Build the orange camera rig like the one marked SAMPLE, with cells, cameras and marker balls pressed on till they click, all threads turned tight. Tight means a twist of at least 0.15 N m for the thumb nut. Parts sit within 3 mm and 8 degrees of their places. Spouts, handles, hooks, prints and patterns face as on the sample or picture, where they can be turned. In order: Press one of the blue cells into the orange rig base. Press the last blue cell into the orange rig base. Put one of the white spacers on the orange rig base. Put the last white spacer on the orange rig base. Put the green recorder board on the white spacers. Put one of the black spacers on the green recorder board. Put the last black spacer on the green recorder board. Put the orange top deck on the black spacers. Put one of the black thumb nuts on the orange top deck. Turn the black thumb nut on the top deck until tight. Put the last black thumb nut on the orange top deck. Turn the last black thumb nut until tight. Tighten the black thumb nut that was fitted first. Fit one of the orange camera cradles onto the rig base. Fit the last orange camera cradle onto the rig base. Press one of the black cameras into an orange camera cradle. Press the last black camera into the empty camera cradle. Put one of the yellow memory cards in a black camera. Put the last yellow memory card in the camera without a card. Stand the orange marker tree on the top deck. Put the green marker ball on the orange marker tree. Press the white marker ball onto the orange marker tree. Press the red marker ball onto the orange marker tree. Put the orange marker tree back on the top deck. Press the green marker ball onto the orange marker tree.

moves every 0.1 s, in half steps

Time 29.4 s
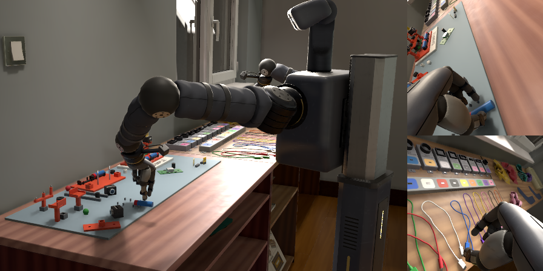C512 R560586794508600504473499596013t515527624i515566626m507544574r490540566l478539560e635565742 L458627618500600500476500403012t515472624i516435625m506457574r490460566l479461559e477538533

L500502500
hold
hold
L500490500
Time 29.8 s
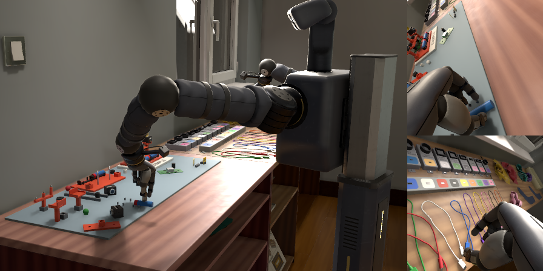C512 R560586794508600504473499596013t515527624i515566626m507544574r490540566l478539560e635565742 L458628618500600500476500403013t515473624i515434625m506457575r490460567l478461560e477538534

L500474500
L500446500
L502414500
L500388502
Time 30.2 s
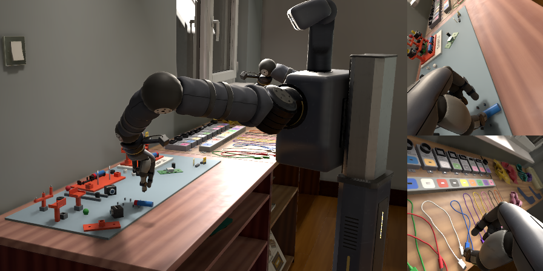C512 R560586794508600504473499596013t515527624i515566626m507544574r490540566l478539560e635565742 L458620618500600500476500403013t515473624i515434625m506457575r490460567l478461560e479535530

L500374500
L500380500
L500398500
L500434500
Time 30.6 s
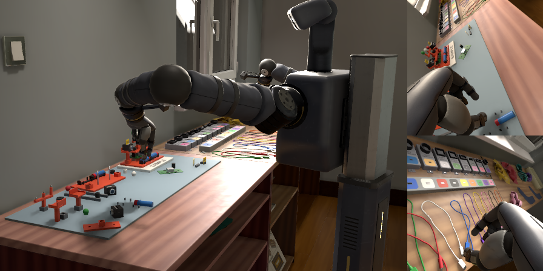C512 R560586794508600504473499596013t515527624i515566626m507544574r490540566l478539560e635565742 L458592618499600500476500403013t515473624i515434625m506457575r490460567l478461560e484531526

L500472500
hold
hold
L500504500
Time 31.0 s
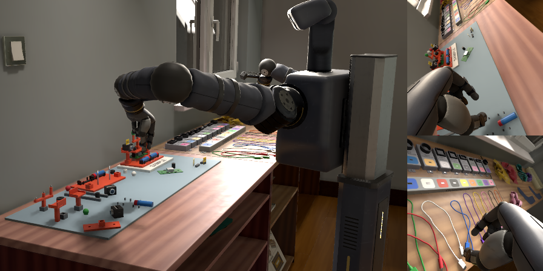C512 R560586794508600504473499596013t515527624i515566626m507544574r490540566l478539560e635565742 L458588618500600500476500403013t515473624i515434625m506457575r490460567l478461560e484530525

L500518500
L500540500
L500576500
L500604500
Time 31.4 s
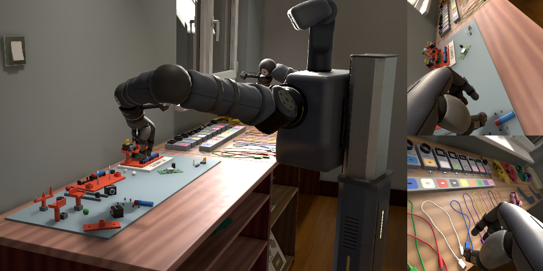C512 R560586794508600504473499596013t515527624i515566626m507544574r490540566l478539560e635565742 L458597618500600500476500403013t515473624i515434625m506457575r490460567l478461560e483531526

L500622500
L500624500500502500500
L500606500
L500580500
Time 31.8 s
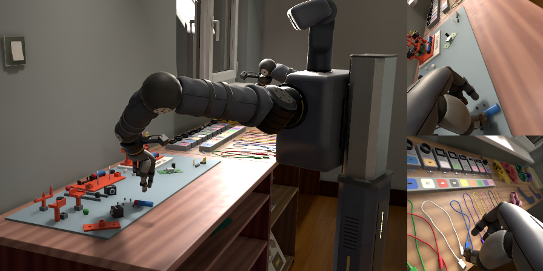C512 R560586794508600504473499596013t515527624i515566626m507544574r490540566l478539560e635565742 L458622618500600499475499403013t515473624i515434625m506457575r490460567l478461560e478537533

L500544498
hold
L500498500
hold
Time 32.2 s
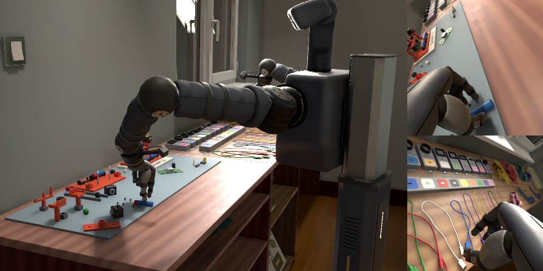C512 R560586794508600504473499596013t515527624i515566626m507544574r490540566l478539560e635565742 L458628618500600500475500403013t515473624i515434625m506457575r490460567l478461560e476539534

hold
L500500500
L500492500
L500476500
L500448500
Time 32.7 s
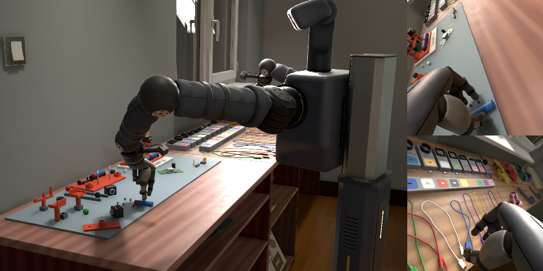C512 R560586794508600504473499596013t515527624i515566626m507544574r490540566l478539560e635565742 L458626618500600500475500403013t515473624i515434625m506457575r490460567l478461560e477538533

L500416500
L502390500e523472475
L502376500e525468475
L502380500500500498500e523472479
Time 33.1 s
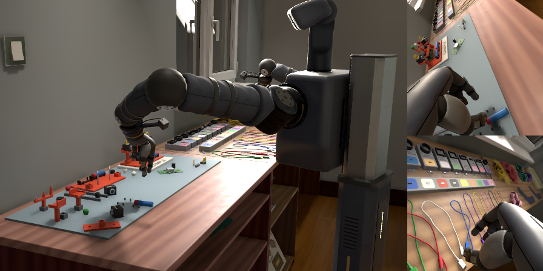C512 R560586794508600504473499596013t515527624i515566626m507544574r490540566l478539560e635565742 L458604618500600500475500403013t515473624i515434625m506457575r490460567l478461560e482533528

L500396500
L498430500
L498468500
hold
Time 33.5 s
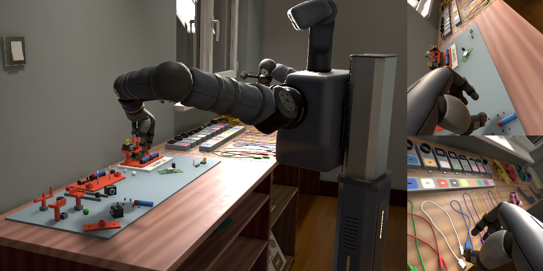C512 R560586794508600504473499596013t515527624i515566626m507544574r490540566l478539560e635565742 L458588618500600500475500403013t515473624i515434625m506457575r490460567l478461560e484529526

hold
hold
hold
L500500498
L497500494
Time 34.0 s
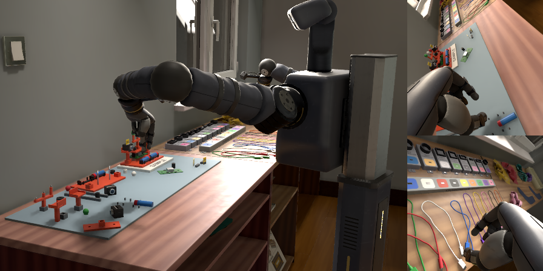C512 R560586794508600504473499596013t515527624i515566626m507544574r490540566l478539560e635565742 L458588618501600500475500403013t515473624i515434625m506457575r490460567l478461560e484529526

L492502483500496502500
L488504470500494502500
L485506460500492502500e518522470
L482508453500490502500e520528468
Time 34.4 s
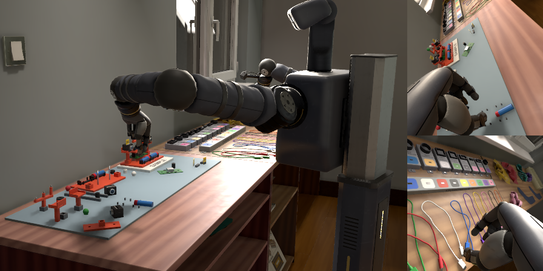C512 R560586794508600504473499596013t515527624i515566626m507544574r490540566l478539560e635565742 L455589611499600500480500402013t515473624i515434625m506457575r490460567l478461560e487533521

L484514450498488502500e523542465
L486522450498490500500e521556466
L490528456500492498500e518564472
L494534467500492498500e517574478
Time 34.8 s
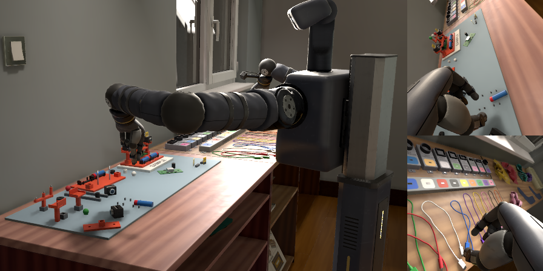C512 R560586794508600504473499596013t515527624i515566626m507544574r490540566l478539560e635564742 L453594602499600500486500401013t515473624i515434625m506457575r490460567l478461560e491544514

Re500500500 L500538482500494498500e512580487
L506540497501498496500e502580502
L508538513501502496500e496580512
L511536526500506498500e491580523
